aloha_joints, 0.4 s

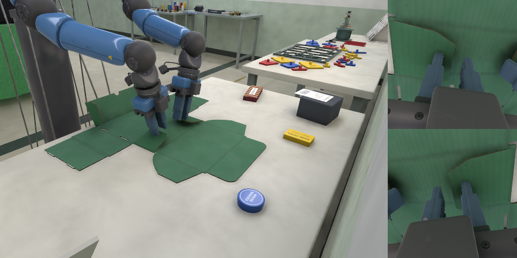R joints -13 21 61 15 -79 10, 540 -48 35, -1 26 -97, 2 -97 -26, 26. L joints -12 20 63 15 -80 11, 539 59 36, 1 -26 -97, 2 -97 26, 26. Torso joints 774. Base. Camera 1028 -570 408, -50 73 -47, 81 59 4
[-0.213, 0.342, 1.104, 0.260, -1.389, 0.193, 0.28, -0.234, 0.365, 1.064, 0.262, -1.380, 0.174, 0.27, 0.774, 0.000, 0.000, 0.000]

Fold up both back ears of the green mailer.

[-0.196, 0.465, 1.055, 0.134, -1.685, 0.218, 0.42, -0.222, 0.483, 1.022, 0.127, -1.667, 0.208, 0.42, 0.774, 0.000, 0.000, 0.000]
